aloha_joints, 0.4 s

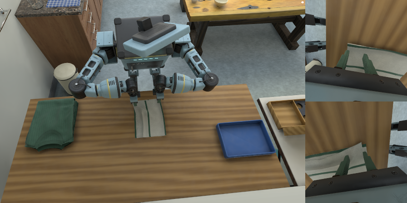R joints 119 34 -98 132 84 -82 8, 349 -99 58, 0 4 -100, -100 0 0, 41. L joints 109 28 -88 129 82 -92 11, 344 70 60, -1 -3 -100, 100 0 -1, 41. Torso joints 375. Base. Camera 985 -55 1172, -49 6 -87, 12 99 1
[1.908, 0.497, -1.531, 2.258, 1.424, -1.599, 0.184, 0.38, 2.072, 0.593, -1.702, 2.296, 1.470, -1.439, 0.141, 0.37, 0.375, 0.000, 0.000, 0.000]

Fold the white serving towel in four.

[1.903, 0.491, -1.536, 2.256, 1.417, -1.597, 0.182, 0.38, 2.068, 0.590, -1.707, 2.296, 1.461, -1.438, 0.137, 0.37, 0.375, 0.000, 0.000, 0.000]
